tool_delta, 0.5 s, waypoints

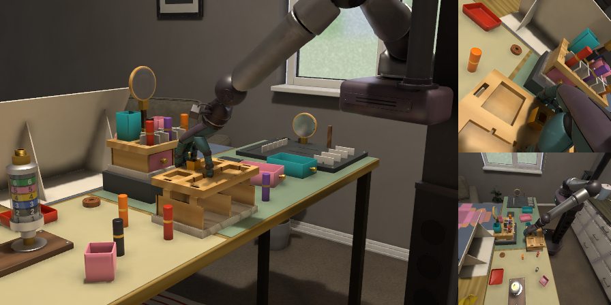R -84 351 1223, 5 100 0, -80 4 60, 82, tips 15 0 124, 21 96 125, 4 97 125, -13 97 121, -27 92 108. Base. Camera 452, 0 24 97, 100 -1 0

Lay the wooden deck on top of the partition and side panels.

R501501505500500501485t501535498i500480501m501490500r501494501l500501500 B500500500
